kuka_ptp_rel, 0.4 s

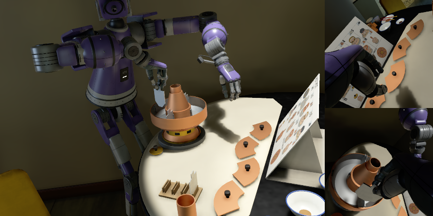R joints 124 55 -101 126 110 -48 -22, 369 -63 309, 0 3 -100, 8 100 3, 0, tips 15 40 124, 23 53 125, 6 54 125, -10 43 56. L joints 112 50 -104 103 60 -49 50, 560 162 216, 0 0 -100, -96 29 0, 29, tips 15 -25 124, 24 -69 125, 6 -69 125, -10 -40 66. Torso joints 473. Base. Camera 1248 -812 712, -70 60 -40, 69 71 -14

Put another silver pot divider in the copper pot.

R: PTP_REL {A1 0.68, A2 -8.65, A3 1.73, A4 4.13, A5 4.09, A6 -0.26, A7 -3.76}
L: PTP_REL {A1 -0.12, A2 -0.03, A3 -0.05, A4 -0.05, A5 -0.06, A6 0.07, A7 0.04}
L: GRIP(28.8)
